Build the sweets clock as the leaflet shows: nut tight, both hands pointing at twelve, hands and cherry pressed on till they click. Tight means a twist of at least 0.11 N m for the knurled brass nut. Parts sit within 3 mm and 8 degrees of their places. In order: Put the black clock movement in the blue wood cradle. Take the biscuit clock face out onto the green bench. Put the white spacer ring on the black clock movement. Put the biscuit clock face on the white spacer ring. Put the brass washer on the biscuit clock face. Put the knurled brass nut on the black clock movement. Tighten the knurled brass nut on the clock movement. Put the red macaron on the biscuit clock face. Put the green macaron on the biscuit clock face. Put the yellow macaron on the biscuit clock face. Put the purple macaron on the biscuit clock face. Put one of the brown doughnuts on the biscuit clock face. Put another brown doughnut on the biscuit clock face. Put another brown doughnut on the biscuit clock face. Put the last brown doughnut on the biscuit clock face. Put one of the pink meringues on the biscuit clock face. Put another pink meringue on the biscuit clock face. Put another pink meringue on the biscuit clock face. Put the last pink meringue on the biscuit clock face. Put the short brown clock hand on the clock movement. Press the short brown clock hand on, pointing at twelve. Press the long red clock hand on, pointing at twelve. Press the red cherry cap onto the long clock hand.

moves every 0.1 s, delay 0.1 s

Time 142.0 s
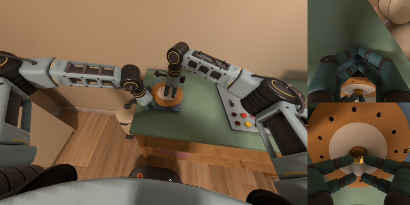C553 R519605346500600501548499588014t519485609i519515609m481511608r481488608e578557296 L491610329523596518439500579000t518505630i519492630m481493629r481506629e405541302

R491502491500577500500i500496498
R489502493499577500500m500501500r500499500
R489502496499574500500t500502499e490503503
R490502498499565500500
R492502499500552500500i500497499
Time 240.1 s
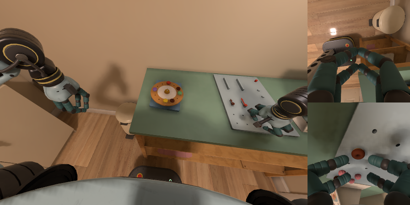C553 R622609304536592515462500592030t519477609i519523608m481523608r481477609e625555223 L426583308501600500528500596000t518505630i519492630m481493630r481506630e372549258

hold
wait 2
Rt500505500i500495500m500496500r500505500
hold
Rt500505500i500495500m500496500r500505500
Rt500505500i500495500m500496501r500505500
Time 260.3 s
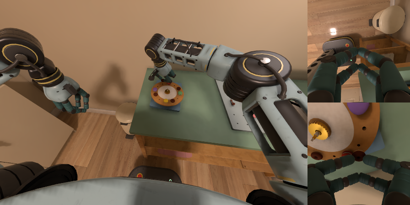C553 R514597368526592529425501566012t519486610i519514609m481506608r481495607e554540298 L426583308501600500527500596000t518505630i519492630m481492631r481506630e372549257

hold
R501499499
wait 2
R500503499
R500507499
R500510499
R501509499
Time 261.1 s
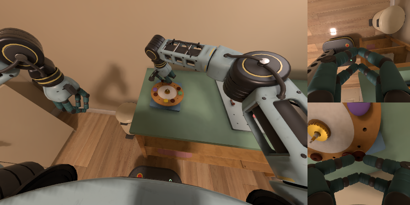C553 R514598368527592529425501566012t519486610i519514609m481506608r481495607e554540298 L426583308501600500528500596000t518505630i519492630m481492631r481506630e372549257

R501508499
R501506499
R501505499 Lr500496499
R501505499
hold
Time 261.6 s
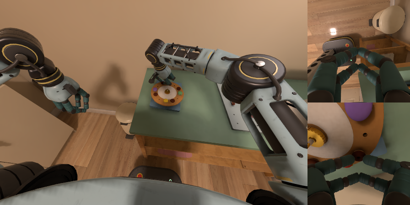C553 R514602368526592529425501566012t519486610i519514609m481506608r481495607e554542299 L426583308501600500528500596000t518505630i519492630m481492631r481505630e372549257

Lm500504498
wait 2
R501498499
R501495499
R501491499
R501489499
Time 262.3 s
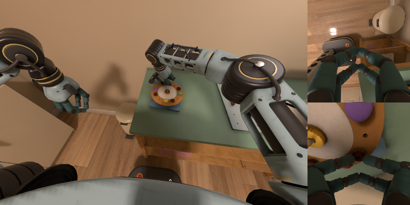C553 R514601368526592529425501566012t519486610i519514609m481506608r481495607e554542298 L426583308501600500528500596000t518505630i519492630m481492630r481505631e372549257

R501488498
R501488499 Lr500497498
hold
R501495499
Lm500503499
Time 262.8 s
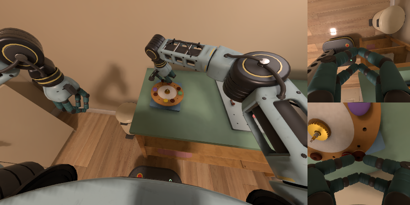C553 R514597368526592529425501566012t519486610i519514609m481506608r481495607e555540298 L426583308501600500528500596000t518505630i519492630m481493630r481506630e372549257

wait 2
R501503499
R501507499
R501509499
R501509499
R501507498
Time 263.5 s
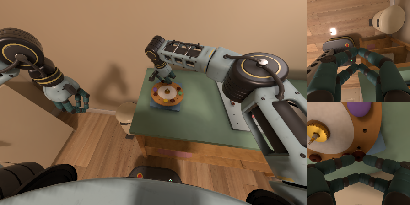C553 R514599368527592529425501566012t519486610i519514609m481506608r481495607e554541298 L426583308501600500528500596000t518505630i519492630m481492630r481506630e372549257

R501506498
R501505498
R501505499
hold
R501502499
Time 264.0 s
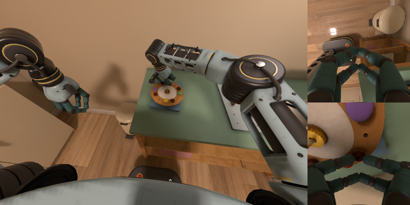C553 R514602368526592529425501566012t519486610i519514609m481506608r481495607e555543299 L426583308501600500528500596000t518505630i519492630m481492630r481506630e372549257

hold
hold
R501498499
R501495499
R501492499
R501489499
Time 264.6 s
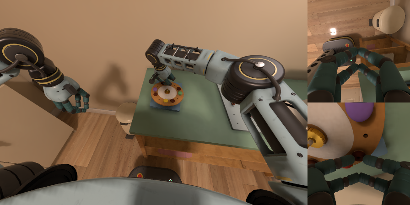C553 R514601368526592529425501566012t519486610i519514609m481506608r481495607e555542298 L426583308501600500528500596000t518505630i519492630m481492630r481506630e372549257

R501488499
R500488499
hold
R500495498
hold
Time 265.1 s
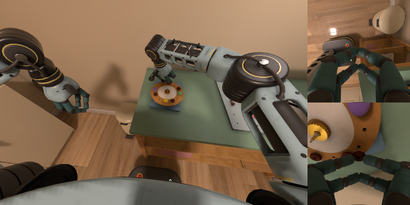C553 R514598368526592529425501566012t519486610i519514609m481506608r481495607e555541298 L426583308501600500528500596000t518505630i519492630m481492630r481506630e372549257

Lr500496499
hold
R501499499
R502499500
R502500500
R503502500
R503505500
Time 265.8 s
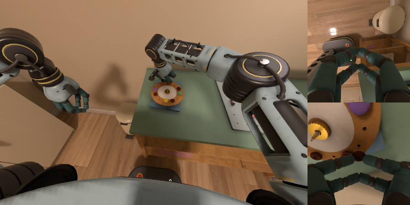C553 R514598368526592529425501566012t519486610i519514609m481506608r481495607e555541298 L426583308501600500528500596000t518505630i519492630m481492630r481505631e372549257

R502507500
R501508500e498501499
R501507499
R501506499
R501505499
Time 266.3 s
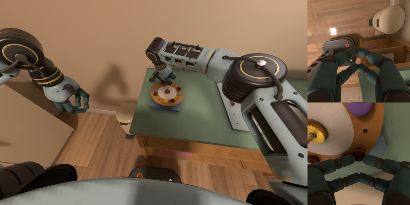C553 R515601368527592529425501566012t519486610i519514609m481506608r481495607e554541298 L426583308501600500528500596000t518505630i519492630m481492630r481505631e372549257

R501506499
R501507499
hold
Rt500508495i500489493
hold
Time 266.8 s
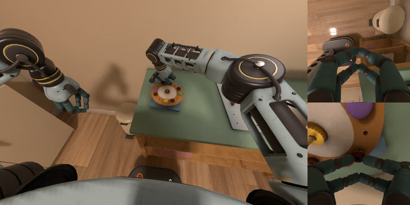C553 R515601369526592529425500566012t519486610i519514607m481506608r481495607e554542299 L426583308501600500528500596000t518505630i519492630m481492630r481505631e372549258

hold
R501502500
R501499500
R501496500
R501493499
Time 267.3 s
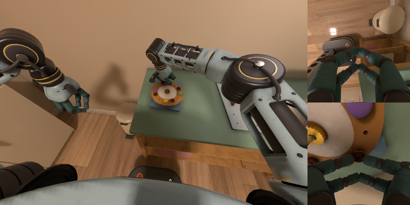C553 R514601368526592529425501566012t519486609i519514608m481506608r481495607e554542299 L426583308501600500528500596000t518505630i519492630m481492630r481505631e372549257

R501489499
R501488498
R501491498
hold
R501498499
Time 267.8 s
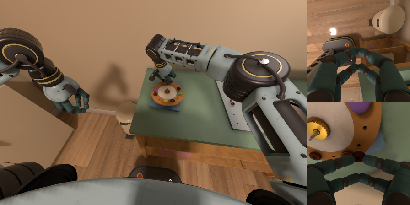C553 R515598368526592529425501566012t519486609i519514608m481506608r481495607e554540298 L426583308501600500528500596000t518505630i519492630m481492630r481505631e372549257

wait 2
Lr500497498
R501500498
R499501497
R499503496
R499506496
R499508497
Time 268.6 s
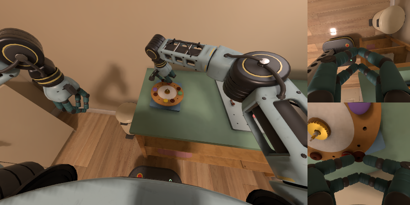C553 R514598368526592529425501566012t519486609i519514608m481506608r481495607e555541298 L426583308501600500528500596000t518505630i519492630m481492630r481506630e372549257

R500508498
R500507498
R501506499
R501506499
R501506499
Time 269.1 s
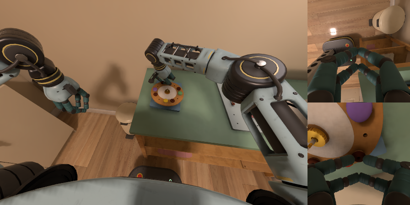C553 R514601367527592529425501566012t519486609i519514608m481506608r481495607e554542299 L426583308501600500528500596000t518505630i519492630m481492630r481506630e372549257

Rt500508494
R501502498
R501501498
hold
hold
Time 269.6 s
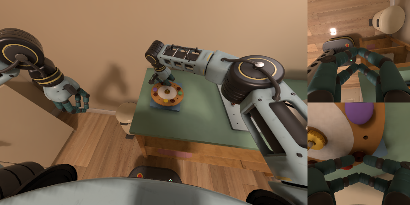C553 R514603367526592529425501566012t519486609i519514609m481506608r481495607e555543299 L426583308501600500528500596000t518505630i519492630m481492630r481506630e372549257

R501498499
R501495499
R501492499
R501490499
R501488498
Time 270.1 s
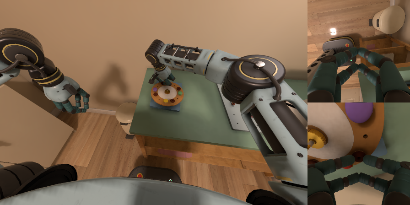C553 R514602367526592529425501566012t519486609i519515609m481506608r481495607e555542299 L426583308501600500528500596000t518505630i519492630m481492630r481506630e372549257

R501488499 Lr500496499
R501491499
hold
Lt500498499
hold
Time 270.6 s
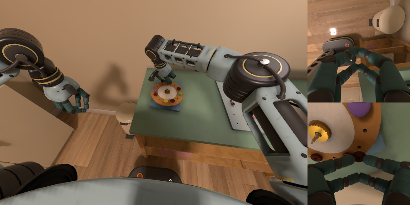C553 R514598367526592529425501566012t519486609i519515609m481506608r481495607e555541298 L426583308501600500528500596000t518505630i519492630m481492630r481505630e372549257

hold
R501503499
R501506500
R501508500
R501508499
R501508499
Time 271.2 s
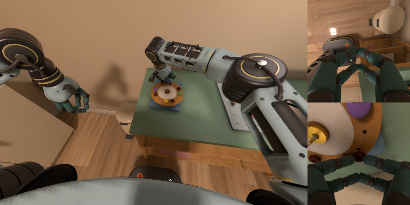C553 R514600368527592529425501566012t519486609i519515609m481506608r481495607e554542298 L426583308501600500528500596000t518505630i519492630m481492630r481505630e372549257

R501507499
R501506499
R501505499
hold
hold
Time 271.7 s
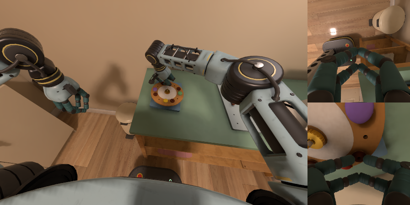C553 R514603368526592529425501566012t519486609i519515609m481506608r481495607e554543299 L426583308501600500528500596000t518505630i519492630m481492630r481505630e372549257

hold
Rt500504498i500493496m500496497r500504497
Rt500500501i500499500m500501500r500501500
Rt500498500i500502500m500502500r500498500
Rt500495500i500505500m500504500r500496500 Lr500497498
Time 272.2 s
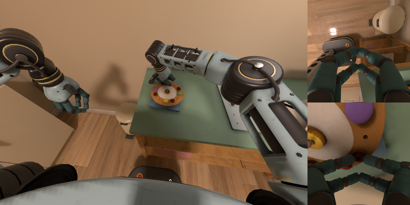C553 R514603368526592529425500566012t519486609i519515609m481507608r481494608e555543299 L426583308501600500528500596000t518505630i519492630m481492630r481505630e372549257

Rt500489500i500511501m500514500r500485500
Rt500487501i500513502m500516501r500483501
Rt500494500i500507501
Ri500502500
Ri500499499m500503500
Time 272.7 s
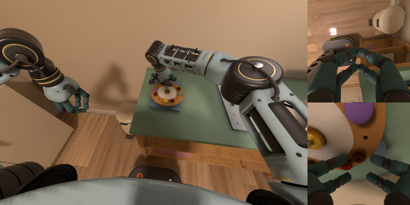C553 R514603368526592529425501566035t519475609i519526610m481523609r481477609e555543299 L426583308501600500528500596000t518505630i519492630m481492630r481505630e372549257

hold
Rr500499500
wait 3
R502494498
R503486497e503491498
R513480493e514485498
R529479486e535481495
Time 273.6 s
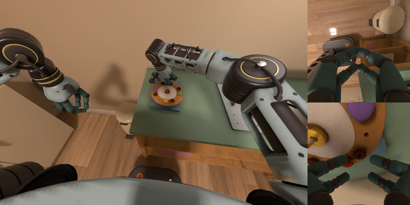C553 R515600367526592529425501566034t519475609i519525609m481524609r481475609e556541298 L426583308501600500528500596000t518505630i519492630m481492630r481505630e372549257

R548483479500498501500e557481491
R562489472500496501500
R571495467499494501500
R577498464499494500500
R580499463499493500500e576496459
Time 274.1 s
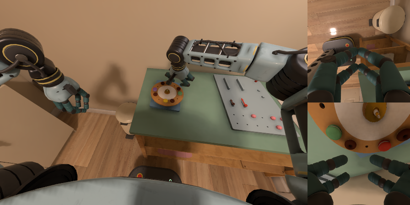C553 R539595357524592532421499562034t519475609i519525609m481524609r481475609e584535291 L426583308501600500528500596000t518505630i519492630m481492630r481505630e372549257

R581500462499493500500 Lr500496499
R581500461499492500500
R581501461499492500500
R581501461498492500500 Lm500504498
R581501462499493499500
